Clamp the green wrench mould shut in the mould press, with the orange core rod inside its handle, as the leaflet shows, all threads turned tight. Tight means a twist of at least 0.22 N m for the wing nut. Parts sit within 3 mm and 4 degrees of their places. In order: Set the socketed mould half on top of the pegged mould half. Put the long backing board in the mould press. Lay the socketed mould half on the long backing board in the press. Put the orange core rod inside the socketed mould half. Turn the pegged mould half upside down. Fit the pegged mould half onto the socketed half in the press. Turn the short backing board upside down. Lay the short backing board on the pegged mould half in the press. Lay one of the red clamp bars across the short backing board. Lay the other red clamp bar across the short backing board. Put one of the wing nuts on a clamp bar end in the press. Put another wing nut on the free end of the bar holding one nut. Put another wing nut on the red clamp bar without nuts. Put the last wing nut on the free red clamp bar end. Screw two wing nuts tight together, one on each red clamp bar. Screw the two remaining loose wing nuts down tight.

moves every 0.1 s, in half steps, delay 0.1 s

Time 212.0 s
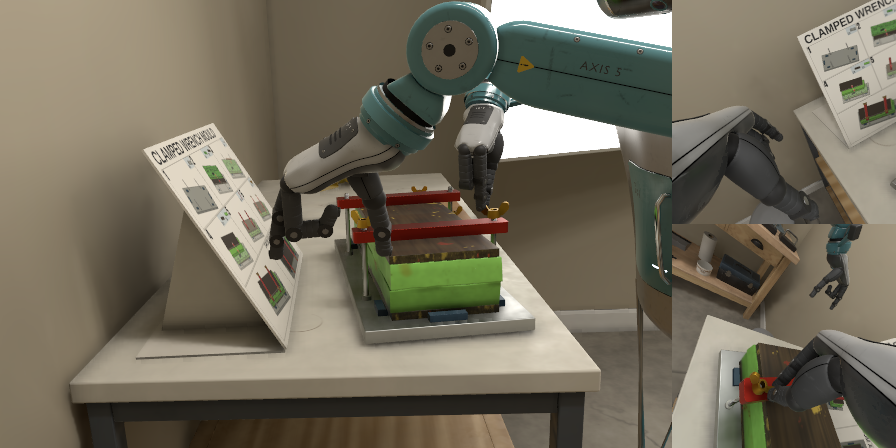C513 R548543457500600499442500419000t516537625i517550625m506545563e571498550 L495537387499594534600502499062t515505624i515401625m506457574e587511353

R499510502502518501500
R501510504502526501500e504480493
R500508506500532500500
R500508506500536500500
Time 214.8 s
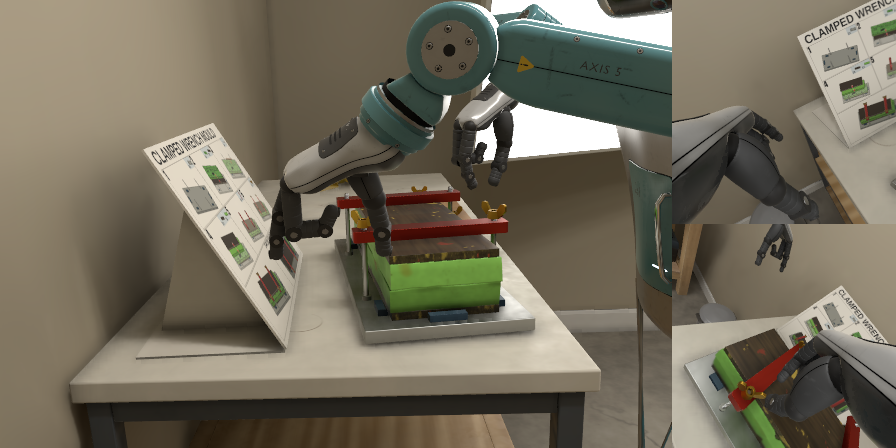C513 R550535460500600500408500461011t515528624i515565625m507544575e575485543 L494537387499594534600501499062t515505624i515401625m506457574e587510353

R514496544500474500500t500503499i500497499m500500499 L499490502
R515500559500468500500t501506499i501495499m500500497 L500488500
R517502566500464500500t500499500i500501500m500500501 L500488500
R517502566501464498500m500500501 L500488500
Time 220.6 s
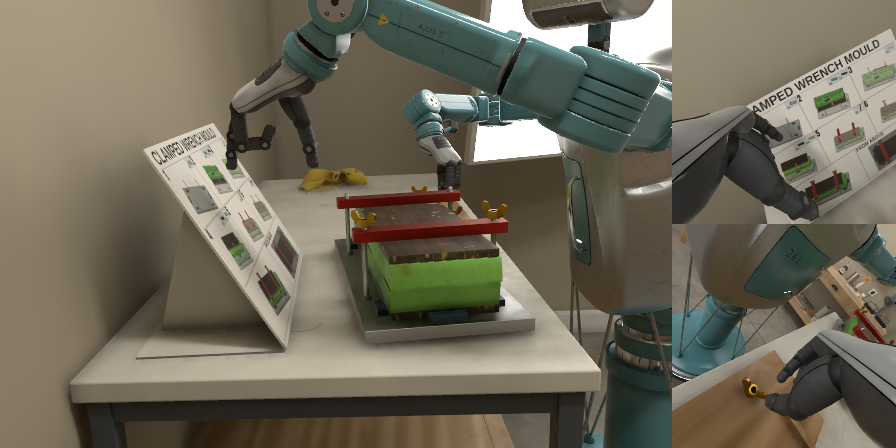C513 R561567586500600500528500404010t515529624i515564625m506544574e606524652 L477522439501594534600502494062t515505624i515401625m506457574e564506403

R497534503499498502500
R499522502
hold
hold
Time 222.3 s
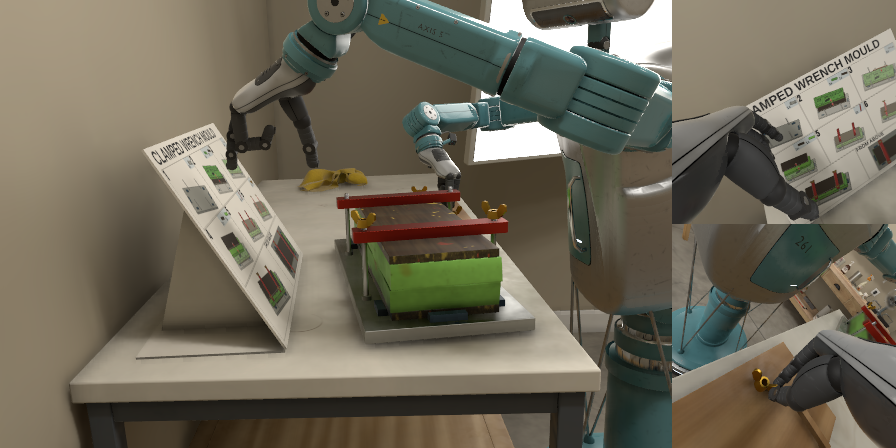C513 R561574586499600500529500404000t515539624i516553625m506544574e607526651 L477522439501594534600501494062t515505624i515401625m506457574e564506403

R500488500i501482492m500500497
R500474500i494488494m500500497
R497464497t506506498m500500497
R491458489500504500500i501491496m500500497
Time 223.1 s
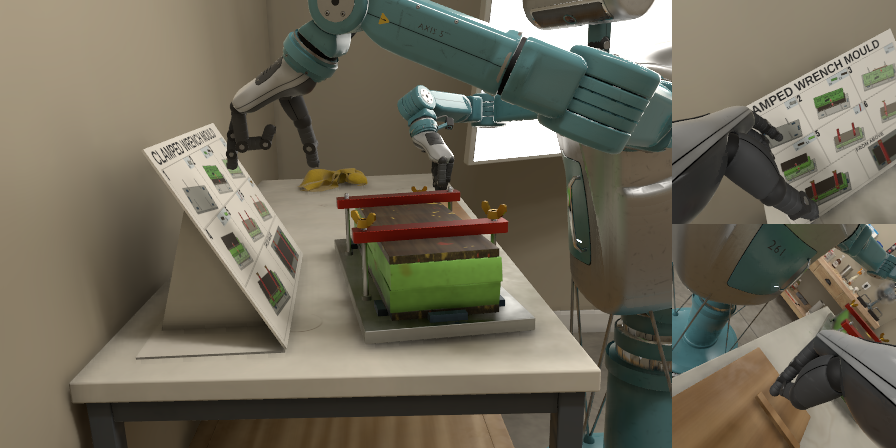C513 R555563579500600500521500402000t509551619i519539619m506544566e599524648 L477522439501594534600502494062t515505624i515401625m506457574e564506403

R440468429499526502500e439482460
R438470429500526500500m500501498e439482454
R438470429500526500500t507499501i499503502m500501497e442480451
R439470427499526502500t505492504i499511505e445478448
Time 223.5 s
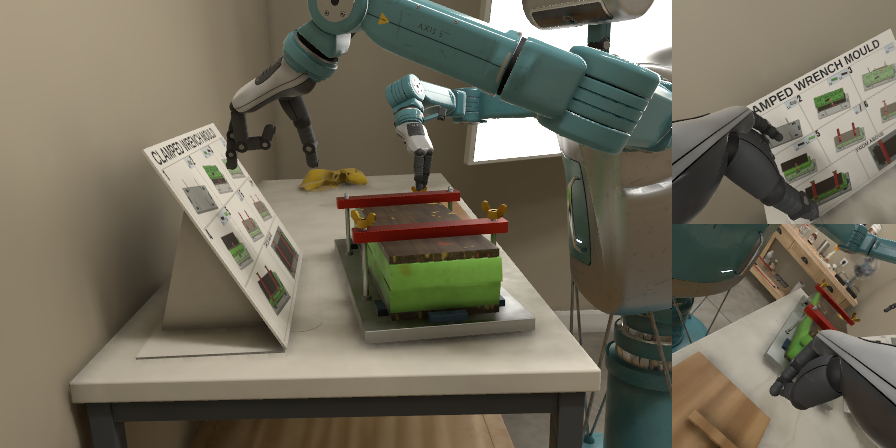C513 R542556564500600500502500400000t509551619i519539619m506545564e585520639 L477522439501594534600502494062t515505624i515401625m506457574e564506403

R441470427498524501500t505491504m500500501e449476447
R440470429498524501500i500510505m500499503
R438470429499526502500t505492503m500499505
R438468429499526502500i501507504m500499504
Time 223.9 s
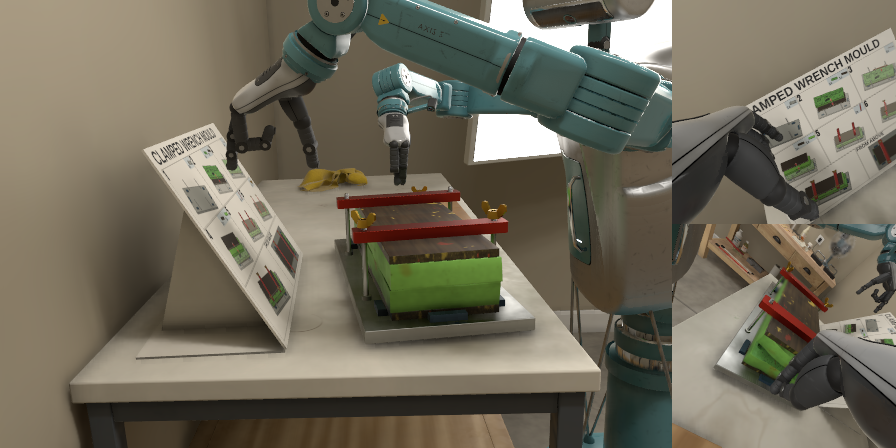C513 R529550548501600500483500401000t508550620i519543622m506545563e573515627 L477522439501594534600501494062t515505624i515401625m506457574e564506403

R438468429499526502500t504494502i501506503
R438470429499526502500m500500502
R454478446499520502500t503495502m500500501
R479490475t503497502i501503501
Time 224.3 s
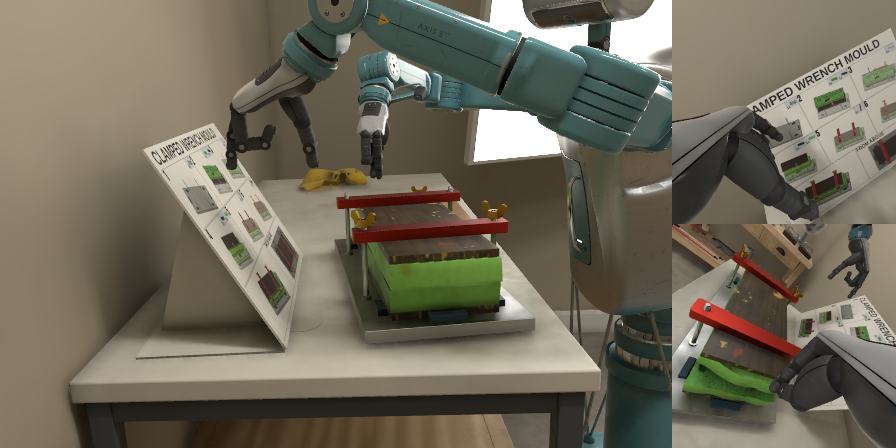C513 R515543533501600500465500406000t509548620i520544623m506544567e564509611 L477522439501594534600502494062t515505624i515401625m506457574e564506403

Ri501503501
hold
Rt502497501i501505502m500500501
R500500500m500500502
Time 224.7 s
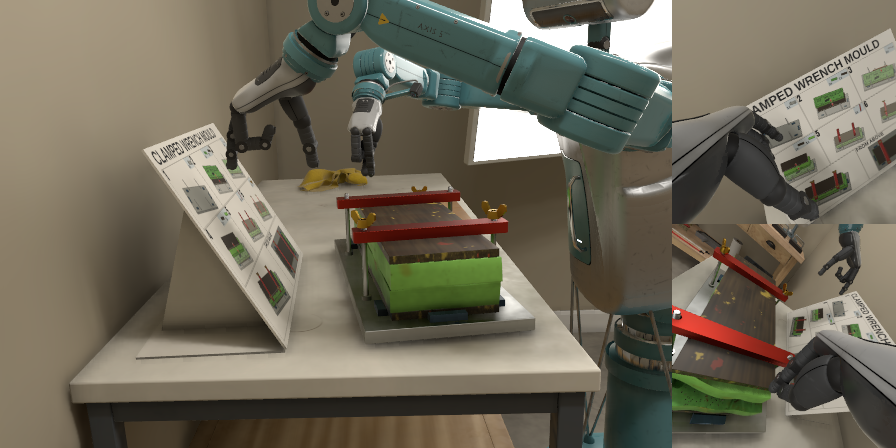C513 R513541529500600499461499408000t509547621i520544623m506544568e563508608 L477522439501594534600502494062t515505624i515401625m506457574e564506403

hold
Ri501503501
hold
Rt502498501
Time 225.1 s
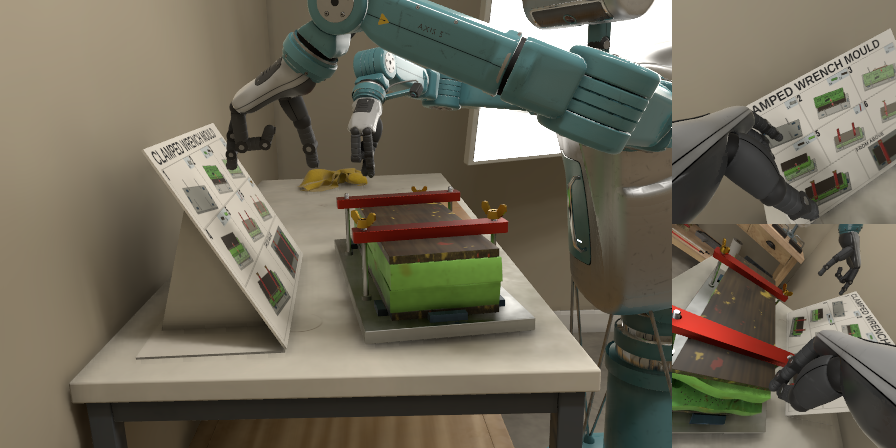C513 R513541529500600499461499408000t509547621i521546624m506544570e563508608 L477522439501594534600501494062t515505624i515401625m506457574e564506403

R512502516500494500500t502495501i501505501
R526506537500486500500t502488502i500511503m500499503
R541510559500478500500t501483502i499517504m500499504
R550512574501474498500t501485501i498516502m500500504
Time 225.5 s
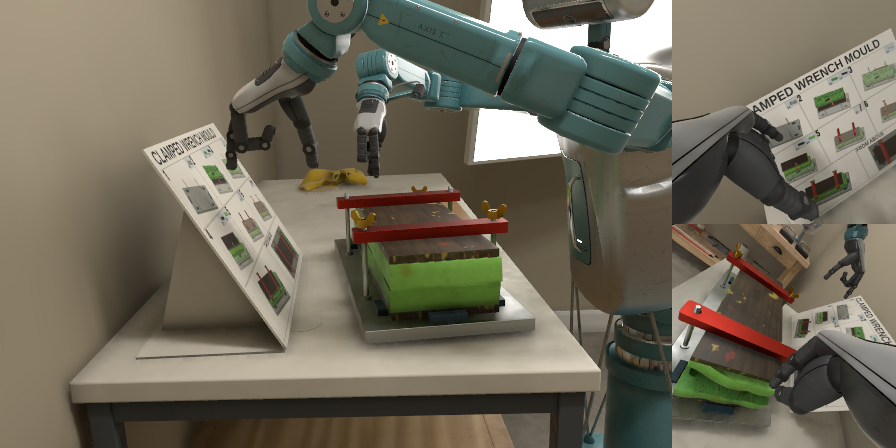C513 R517542535499600499468499405000t511540622i522552626m506543571e565509612 L477522439501594534600501494062t515505624i515401625m506457574e565506403

R557512580501472498500t501491501i498510500
R556512582500470500500i498504499e544518568
R556514582501468498500t502499501i498501499e546514562
R556514582501470498500
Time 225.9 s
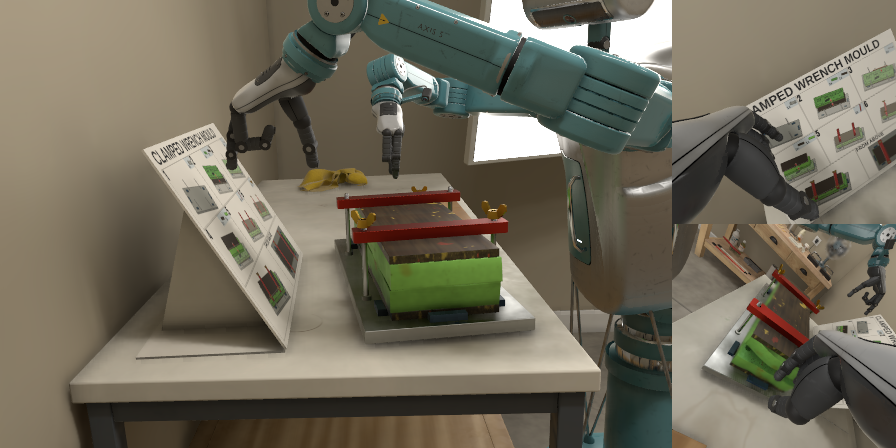C513 R528545552499600499488499401011t512529623i519565626m506544574e573514626 L477522439501594534600501494062t515505624i515401625m506457574e565506403

R556514582501470498500t502500501i498500500
R558512583502470499500i498500500
R556512582502470499500
R557512580501470498500t501501500
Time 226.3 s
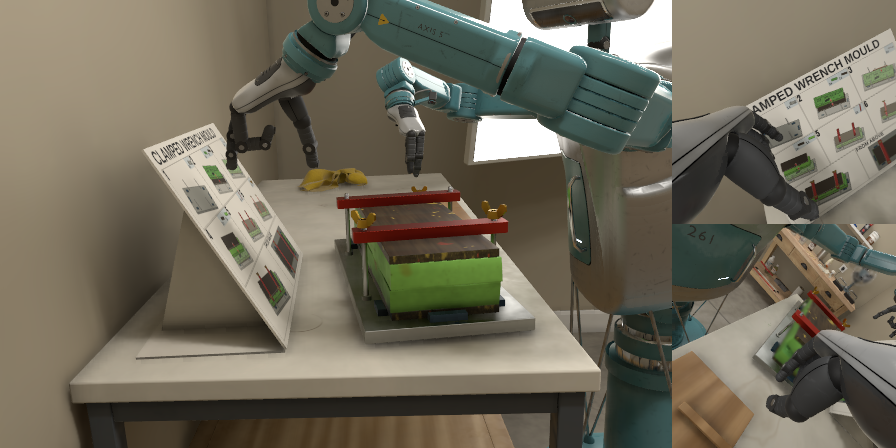C513 R541548570499600500510500401011t514528624i517565626m506544574e584518638 L477522439501594534600501494062t515505624i515401625m506457574e564506403

R549512572501472498500e548504534
R539510556501478498500t501501500i499500499
R523504534501488498500
R509502513
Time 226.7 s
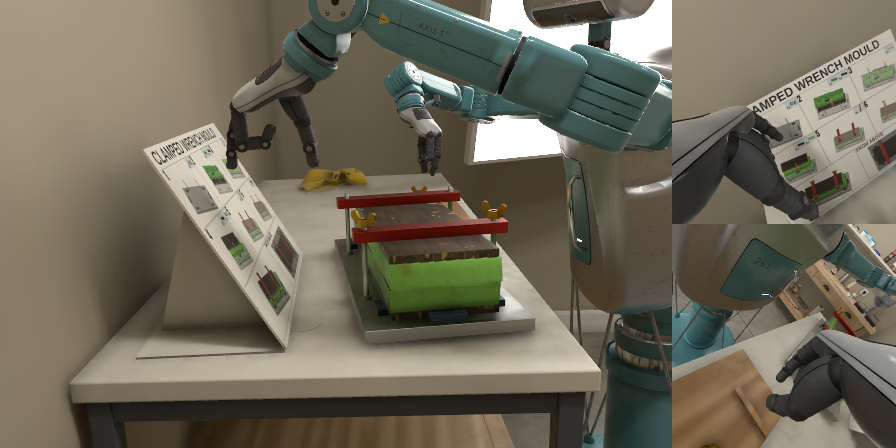C513 R551550583500600499528500404010t514529624i516564626m506544574e594520646 L477522439501594534600502494062t515505624i515401625m506457574e565506403

hold
hold
R496508511504504501500t501497500i500503500
R494518525506510502500t501491500i500508500
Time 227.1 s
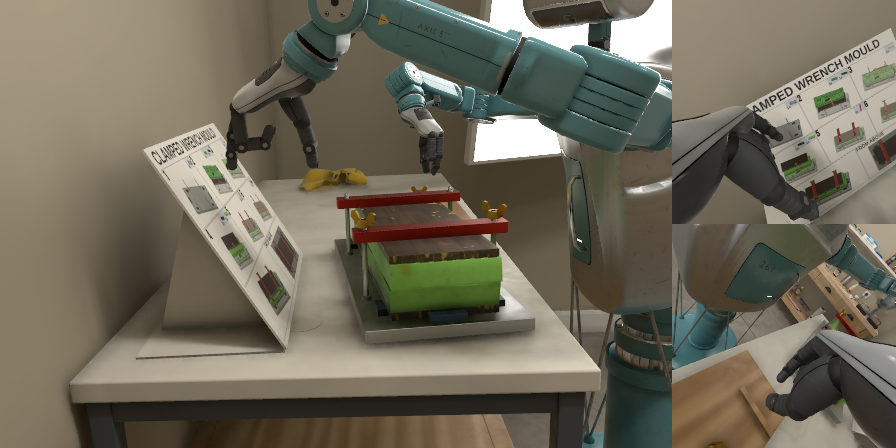C513 R551550584500600500528500404010t515530624i516564625m506544574e595520647 L477522439501594534600501494062t515505624i515401625m506457574e565506403

R495528536506518500500t500490500i499510500
R493532544508522500500
R492534546508522500500i500504500
R492534546508522500500
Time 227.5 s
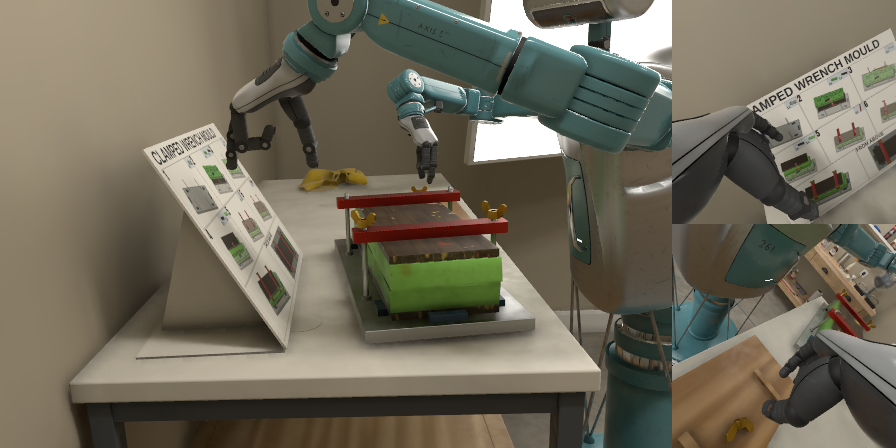C513 R550556593500600505515505401024t515520624i515574625m506544574e600521649 L477522439501594534600502494062t515505624i515401625m506457574e565506403

R492534548510522501500
R490534547510520503500
R492528539508518502500
R495522530506514502500
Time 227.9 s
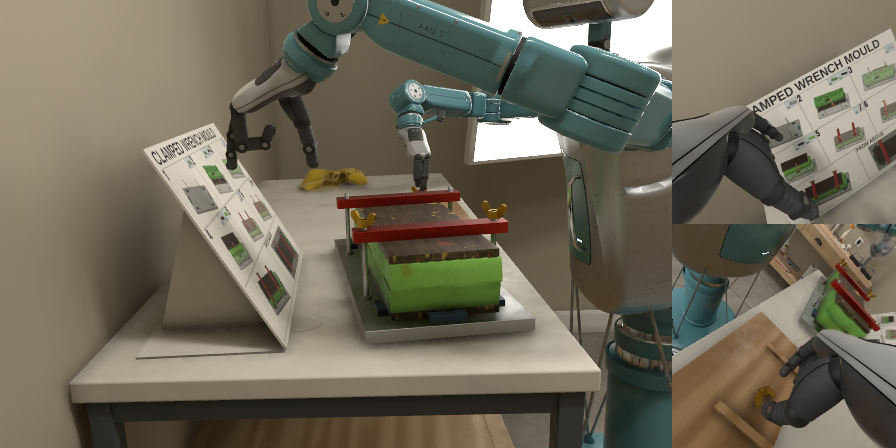C513 R548564603500599512500512401025t515519624i515575625m506544574e606522652 L477522439501594534600502494062t515505624i515401625m506457574e565506403

R497512516504508501500
hold
hold
R500510500
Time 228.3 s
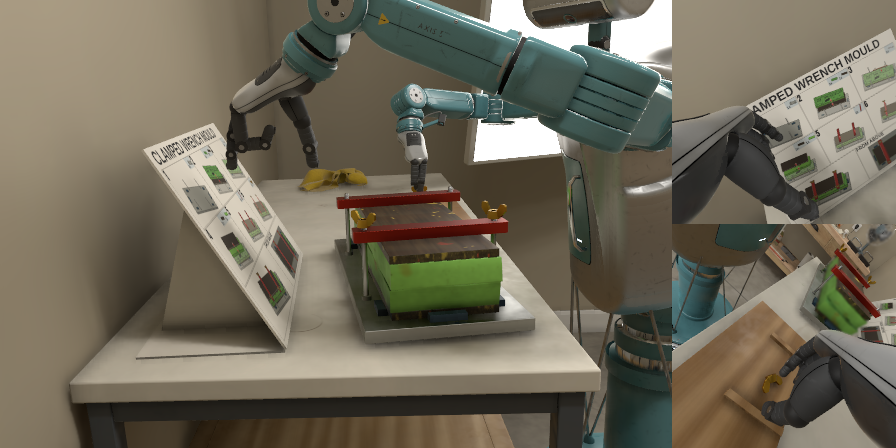C513 R547566606501599514494514401025t515519624i515575625m506544574e608523652 L477522439501594534600501494062t515505624i515401625m506457574e565506403

R500522500
R498524499501500498500
R498518499
R500512500500500500500
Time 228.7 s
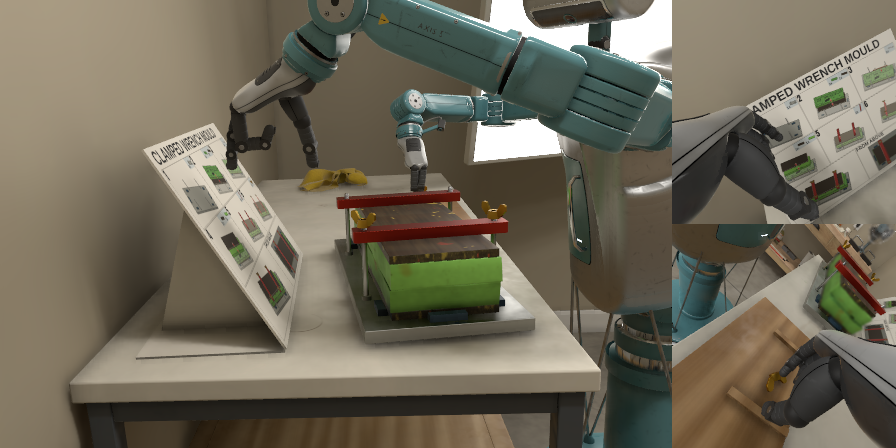C513 R547570606501599514494514401025t515519624i515575625m506544574e608524652 L477522439501594534600501494062t515505624i515401625m506457574e565506403

R500508500e501494502
hold
hold
Ri499501501
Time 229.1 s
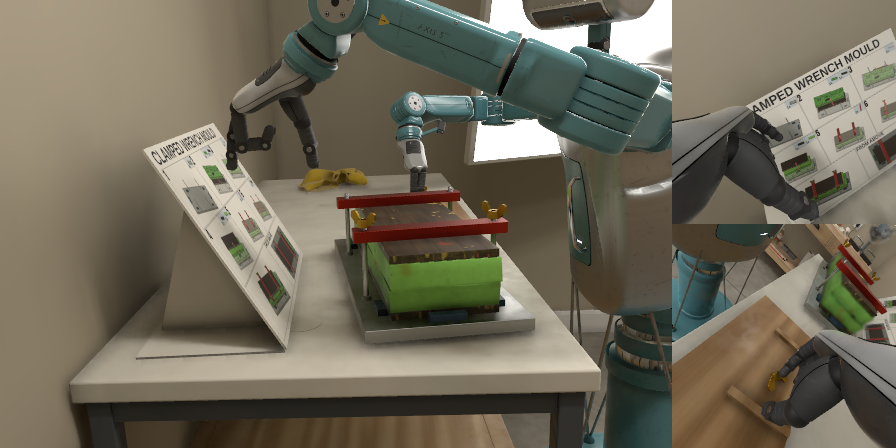C513 R547571606501599514494514401024t515519624i516573625m506544574e608523653 L477522439501594534600501494062t515505624i515401625m506457574e564507403

hold
Ri499502501
R502504501
R504504499
R507504496i500503500
R510502495
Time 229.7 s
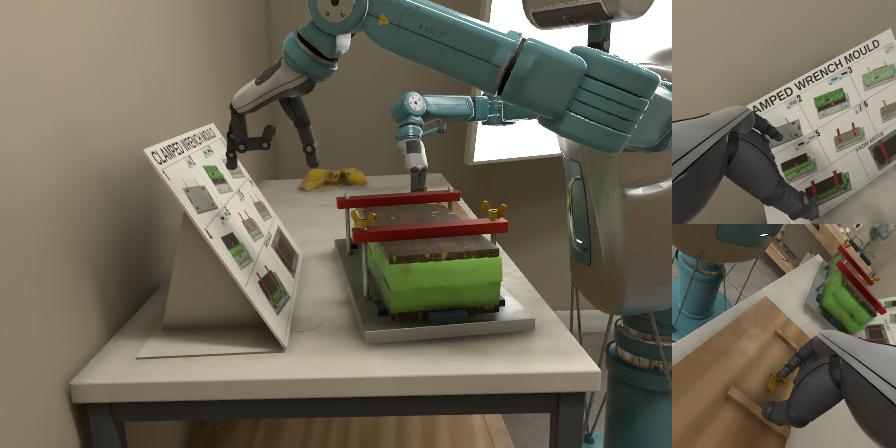C513 R547570606501599514494514401024t515519624i515573626m506544574e609523653 L477522439501594534600502494062t515505624i515401625m506457574e564507403

R510504495
R510504495
R507502496
R505502497i500499500
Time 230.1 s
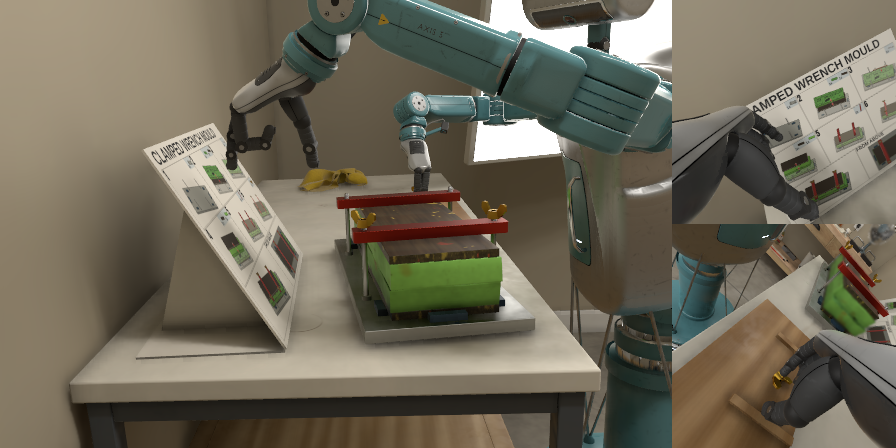C513 R549571604501599514494514401026t515519624i515576625m506544574e610523653 L477522439501594534600501494062t515505624i515401625m506457574e564507403

R502500499
Ri500498500
hold
hold
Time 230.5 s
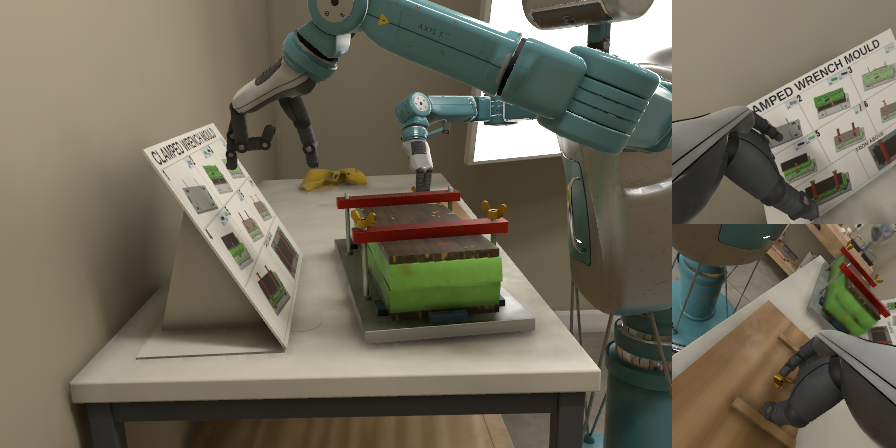C513 R550571604501599514494514401026t515519624i515576625m506544574e610523653 L477522439501594534600502494062t515505624i515401625m506457574e564507403

hold
R501502498
R503502497
R505502497
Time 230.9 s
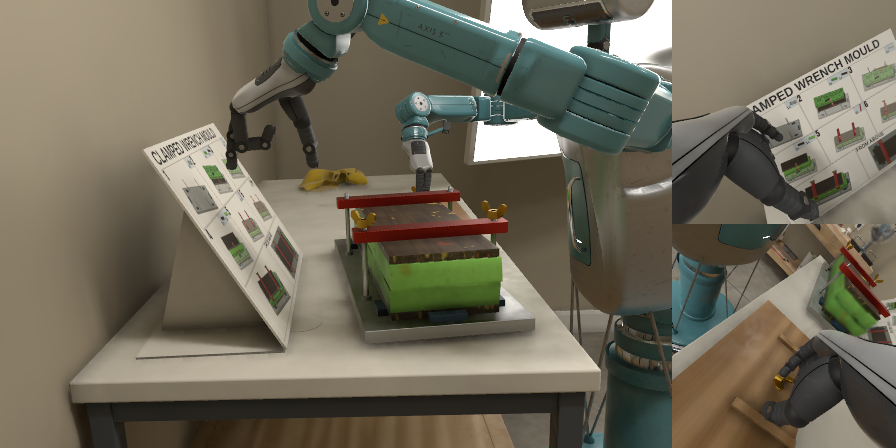C513 R550571604501599514494514401025t515519624i515575625m506544574e610523653 L477522439501594534600502494062t515505624i515401625m506457574e564506403

R505504497
R506504495
R506502495
R506498495
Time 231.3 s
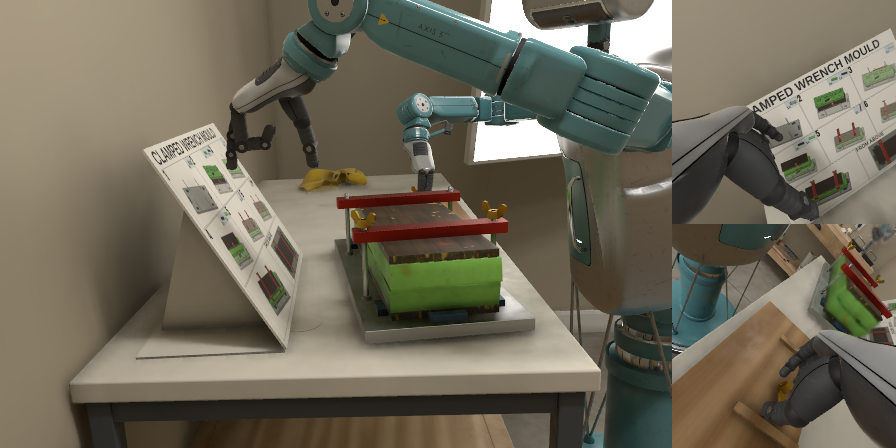C513 R551572603501599514494514401025t515519624i515575626m506544574e611524653 L477522439501594534600501494062t515505624i515401625m506457574e564506403

R507496496
R507486498
R505476497
R503472497
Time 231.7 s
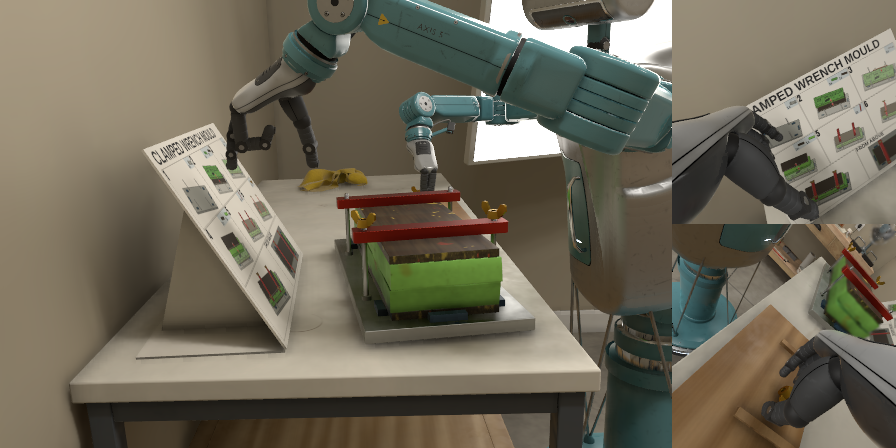C513 R552570602501599514494514401025t515519624i515575626m506544574e612523654 L477522439501594534600501494062t515505624i515401625m506457574e564507403

R503476497
R502486499
hold
hold
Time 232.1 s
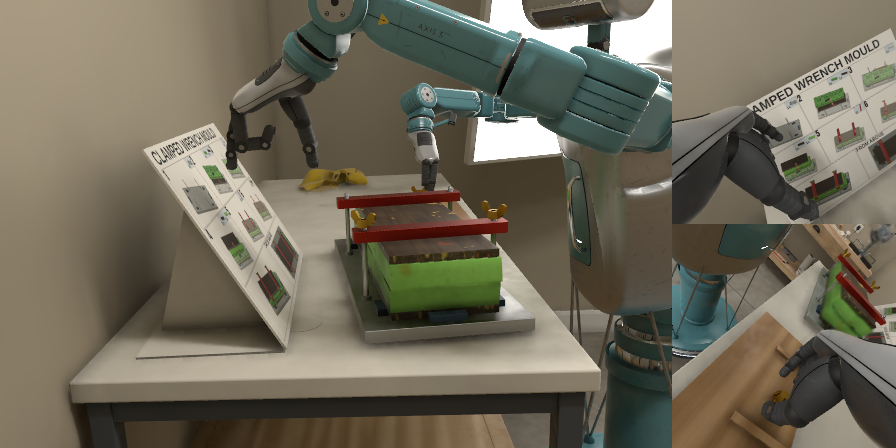C513 R553565602501599514494514401025t515519624i515575626m506544574e611522654 L477522439501594534600502494062t515505624i515401625m506457574e564506403

hold
R486500510
R473500519
R468500524
